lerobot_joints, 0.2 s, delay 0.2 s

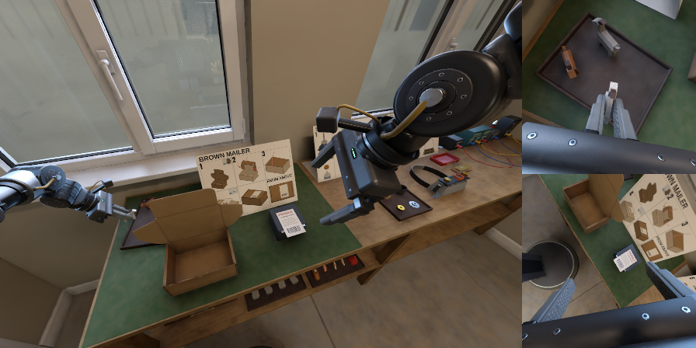R joints 143 36 -98 141 -57 20 -64, 378 -125 440, 30 32 -90, 95 -4 30, 110. L joints 75 55 -88 50 -63 27 -152, 596 516 93, 25 -43 -87, -87 -50 0, 14. Torso joints 782. Base. Camera 135 -2 685, 76 -2 -65, -2 -100 0
{"right_j1.pos": 142.6, "right_j2.pos": 35.6, "right_j3.pos": -98.0, "right_j4.pos": 140.7, "right_j5.pos": -56.7, "right_j6.pos": 20.3, "right_j7.pos": -63.6, "right_grip.pos": 100, "left_j1.pos": 74.9, "left_j2.pos": 55.1, "left_j3.pos": -87.8, "left_j4.pos": 50.2, "left_j5.pos": -63.2, "left_j6.pos": 26.6, "left_j7.pos": -152.1, "left_grip.pos": 13, "t1.pos": 782.0, "forward.pos": 0.0, "left.pos": 0.0, "turn_left.pos": 0.0}

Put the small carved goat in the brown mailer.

{"right_j1.pos": 142.7, "right_j2.pos": 35.7, "right_j3.pos": -98.0, "right_j4.pos": 140.8, "right_j5.pos": -56.7, "right_j6.pos": 20.3, "right_j7.pos": -63.6, "right_grip.pos": 100, "left_j1.pos": 69.9, "left_j2.pos": 70.8, "left_j3.pos": -77.6, "left_j4.pos": 83.3, "left_j5.pos": -60.8, "left_j6.pos": 14.9, "left_j7.pos": -131.9, "left_grip.pos": 8, "t1.pos": 781.9, "forward.pos": 0.0, "left.pos": 0.0, "turn_left.pos": 0.0}
